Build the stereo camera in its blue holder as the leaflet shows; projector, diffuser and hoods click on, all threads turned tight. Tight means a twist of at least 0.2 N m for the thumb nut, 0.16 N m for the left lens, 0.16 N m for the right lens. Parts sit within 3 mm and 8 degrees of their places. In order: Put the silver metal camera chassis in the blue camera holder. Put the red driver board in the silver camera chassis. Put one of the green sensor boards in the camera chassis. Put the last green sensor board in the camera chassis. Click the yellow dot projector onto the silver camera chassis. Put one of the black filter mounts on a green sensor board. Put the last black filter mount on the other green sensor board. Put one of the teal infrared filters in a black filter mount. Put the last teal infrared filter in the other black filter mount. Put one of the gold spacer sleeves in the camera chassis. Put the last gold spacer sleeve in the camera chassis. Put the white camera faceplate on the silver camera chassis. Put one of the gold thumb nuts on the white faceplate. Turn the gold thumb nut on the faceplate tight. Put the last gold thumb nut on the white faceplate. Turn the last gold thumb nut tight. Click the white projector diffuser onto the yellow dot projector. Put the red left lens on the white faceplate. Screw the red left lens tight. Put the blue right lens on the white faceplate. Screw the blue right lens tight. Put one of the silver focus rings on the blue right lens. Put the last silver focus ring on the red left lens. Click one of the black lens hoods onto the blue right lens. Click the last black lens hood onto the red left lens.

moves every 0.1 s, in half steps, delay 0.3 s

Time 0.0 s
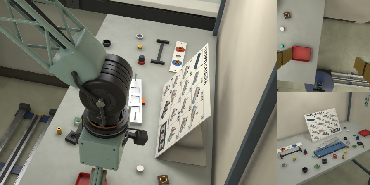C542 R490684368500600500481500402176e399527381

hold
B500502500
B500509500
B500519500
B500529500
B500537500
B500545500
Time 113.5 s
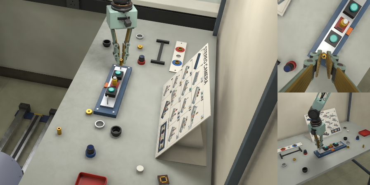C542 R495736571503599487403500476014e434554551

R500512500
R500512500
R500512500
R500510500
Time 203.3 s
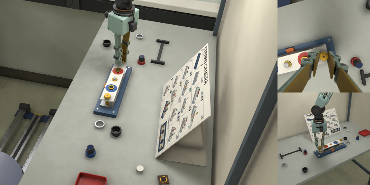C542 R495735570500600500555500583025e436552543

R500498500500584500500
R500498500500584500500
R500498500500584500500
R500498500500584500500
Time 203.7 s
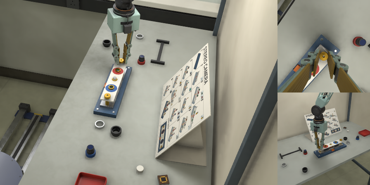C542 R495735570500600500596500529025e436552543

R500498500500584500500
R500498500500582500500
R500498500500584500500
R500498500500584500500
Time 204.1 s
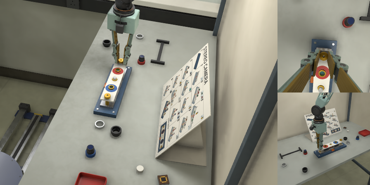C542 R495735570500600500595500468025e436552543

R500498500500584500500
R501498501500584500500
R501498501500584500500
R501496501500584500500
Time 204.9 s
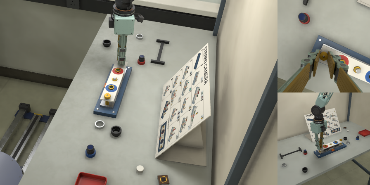C542 R495735570499600500503500400025e436552543

R501496501500584500500
R500496500500584500500
R500496500500584500500
R500496500500584500500
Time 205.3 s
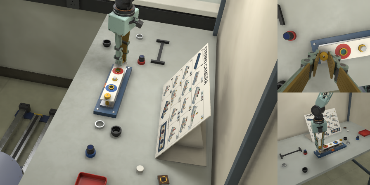C542 R495735570499600500451500413025e436552543

R500496500500584500500
R500496500500584500500
R500496500500584500500
R500496500500584500500
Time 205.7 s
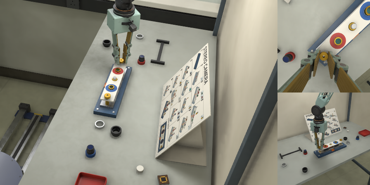C542 R495735570500600500410500457025e436552543

R500496500499582501500
R500496500499584501500
R500496500500584500500
R500496500501574499511
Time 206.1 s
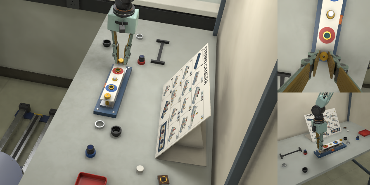C542 R495735570500600500401500517025e436552543

R500496500500544500500
hold
R500500500500500500500
hold
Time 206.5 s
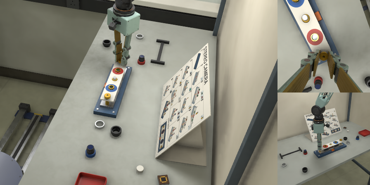C542 R495735570500600500428500570025e436552543

hold
hold
hold
hold
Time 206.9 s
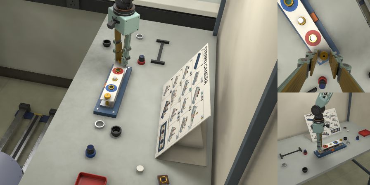C542 R496735570500600500438500578036e436552543

R500502500
hold
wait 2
R500500500500466500500
R500500500500432500500
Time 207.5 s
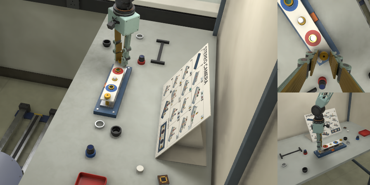C542 R495735570500600500437500578036e436552543

R500500500500416500500
R500500500500416500500
R500500500500416500500
R500500500500416500500
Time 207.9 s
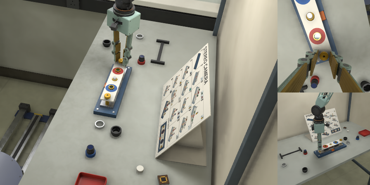C542 R495735570500600500416500555036e436552543

R500500500500416500500
R500500500500416500500
R500500500500416500500
R499500499500416500500
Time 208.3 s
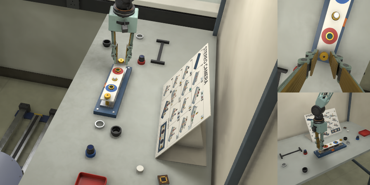C542 R495735570500600500400500497036e436552543

R499500499500416500500
R500500500500416500500
R501500501500416500500
R500500500500418500500
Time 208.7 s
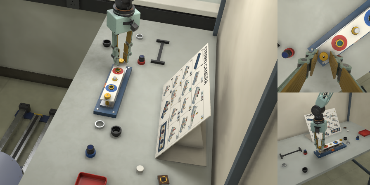C542 R495735570500600500420500440036e436552543

R500500500500418500500
R500498500500416500500
R500500500500416500500
R500500500500416500500
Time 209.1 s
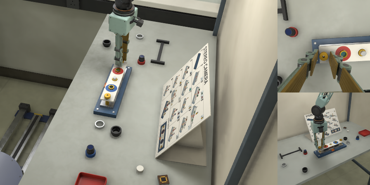C542 R495735570500600500469500405036e436552543

R500500500500416500500
R500500500500416500500
R500500500500416500500
R500500500500418500500
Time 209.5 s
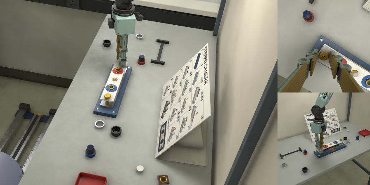C542 R495735570500600500530500404036e436552543

R500500500500418500500
R500500500500416500500
R500500500500416500500
R500500500500416500500
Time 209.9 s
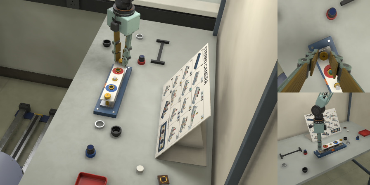C542 R495735570500600500579500439036e436552543

R500500500500416500500
R500500500500416500500
R500500500500418500500
R500500500500418500500
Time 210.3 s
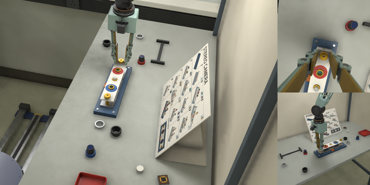C542 R495735570500600500600500496036e436552543

R500500500500416500500
R500500500500416500500
R500500500500416500500
R500500500500416500500
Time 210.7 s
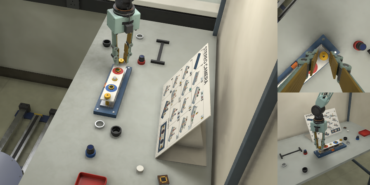C542 R495735570500600500584500554036e436552543

R500500500500416500500
R500500500500416500500
R500500500500418500500
R500500500500428500464
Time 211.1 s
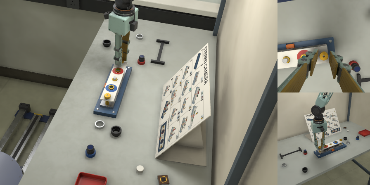C542 R495735570500600500538500593036e436552543

R500500500500458500500
R500500500500486500500
hold
hold
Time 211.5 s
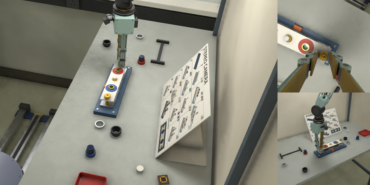C542 R495735570500600500484500599036e436552543

hold
hold
hold
hold
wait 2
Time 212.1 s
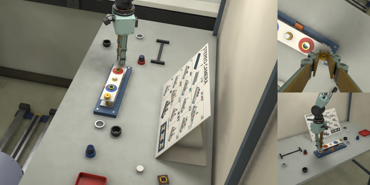C542 R495735570500600500482500598025e436552543

hold
R500496500500534500500
R500496500500568500500
R500496500500584500500
R500496500500584500500
R500496500500584500500
R500496500500584500500
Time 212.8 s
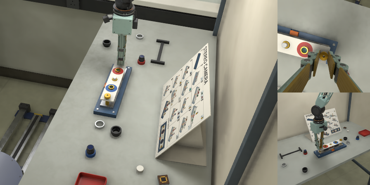C542 R495735570500600500513500599025e436552543

R500496500500582500500
R500496500500582500500
R500496500500584500500
R500496500500584500500
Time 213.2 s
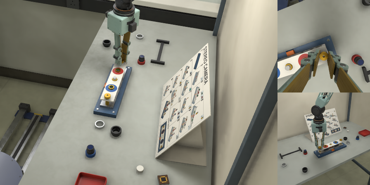C542 R495735570500600500568500573025e436552543

R500496500500584500500
R500496500500584500500
R500496500500584500500
R500496500500584500500
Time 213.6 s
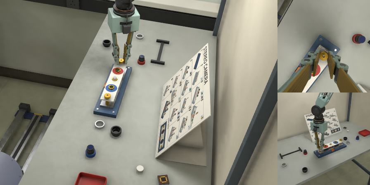C542 R495735570500600500598500521025e436552543

R500496500500584500500
R500496500500584500500
R500496500500584500500
R500496500500584500500
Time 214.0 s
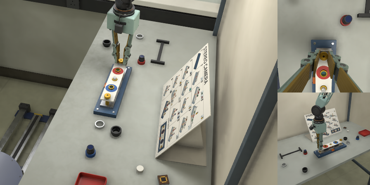C542 R495735570500600500592500461025e436552543

R500496500500584500500
R500496500500584500500
R500496500500584500500
R500496500499584501500
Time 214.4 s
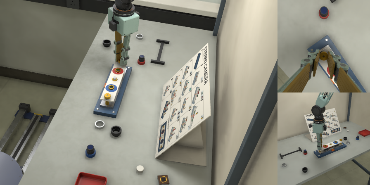C542 R495735570500600500559500420025e436552543

R500496500499584501500
R500496500500582500500
R500496500499582499500
R500496500500584500500
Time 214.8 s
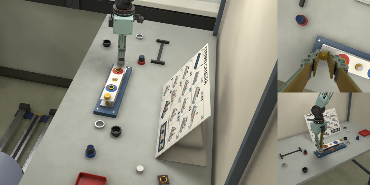C542 R495735570499600500494500400025e436552543

R500496500500584500500
R500496500500584500500
R500496500500584500500
R500496500500584500500
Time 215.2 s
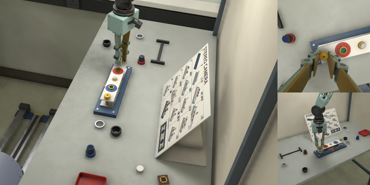C542 R495735570500600500438500421025e436552543

R500496500500584500500
R500496500500584500500
R500496500500584500500
R500496500500582500500
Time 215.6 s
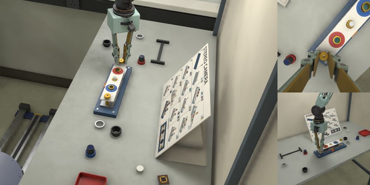C542 R495735570500600500407500464025e436552543

R500496500500584500500
R500496500500584500500
R500496500500584500500
R500496500500574500511
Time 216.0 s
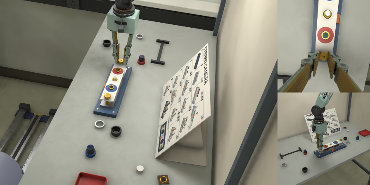C542 R495735570500600500405500531025e436552543

R500496500500542500500
R500496500500514500500
hold
hold
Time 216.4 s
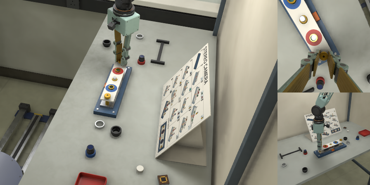C542 R495735570500600500436500577025e436552543

hold
hold
hold
hold
hold
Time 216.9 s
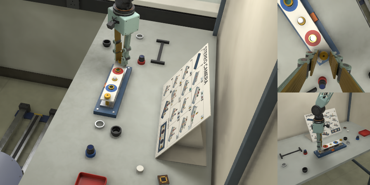C542 R495735570500600500437500578036e436552543

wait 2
R500500500500466500500
R500500500500432500500
R500500500500416500500
R500500500500416500500
R500500500500416500500
R500500500500416500500
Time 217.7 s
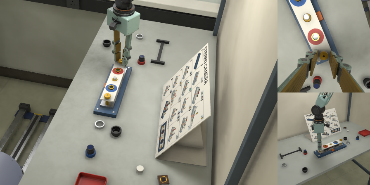C542 R495735570500600500421500561036e436552543

R500500500500416500500
R500500500500416500500
R500500500500416500500
R500500500500416500500
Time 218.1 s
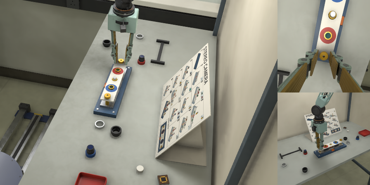C542 R495735570500600500400500504036e436552543

R500500500500416500500
R500500500500416500500
R500500500500418500500
R500500500500418500500
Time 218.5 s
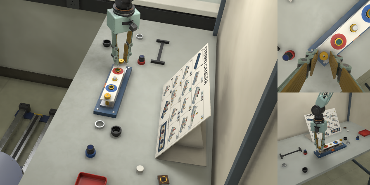C542 R495735570500600500416500446036e436552543

R500500500500416500500
R500500500500416500500
R500500500500416500500
R500500500500416500500
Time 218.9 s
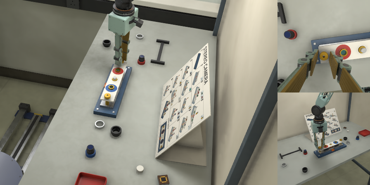C542 R495735570500600500462500408036e436552543

R500500500500416500500
R500500500500418500500
R500500500500416500500
R500500500500416500500
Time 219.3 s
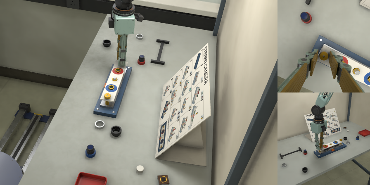C542 R495735570500600500523500403036e436552543

R500500500500416500500
R500500500500416500500
R500500500500416500500
R500500500500416500500
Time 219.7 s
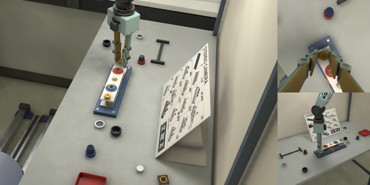C542 R495735570500600500569500428036e436552543

R500500500500418500500
R500500500500416500500
R500500500500416500500
R500500500500416500500
